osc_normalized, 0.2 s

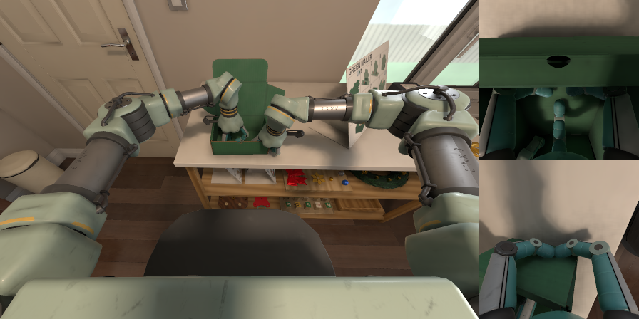R 539 -114 14, 34 0 -94, -81 52 -29, 13, tips 0 -16 127, 6 -3 128, -19 10 133. L 578 29 0, 1 -4 -100, 87 50 -1, 22, tips 0 20 130, 15 -9 130, -17 -9 131. Base. Head 0 52. Camera 101 -1 489, 62 0 -79, 0 -100 0

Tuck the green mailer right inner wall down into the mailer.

[-0.003, -0.002, 0.006, 0.002, 0.005, -0.004, 1.00, 0.000, 0.038, -0.004, -0.036, -0.017, -0.005, 0.017, -0.012, -0.018, 0.000, 0.000, 0.000, 0.000, 0.000, 0.000, 0.61, 0.000, 0.000, 0.000, 0.000, 0.000, 0.000, 0.000, 0.000, 0.000, 0.000, 0.000, 0.000, 0.000, 0.000]
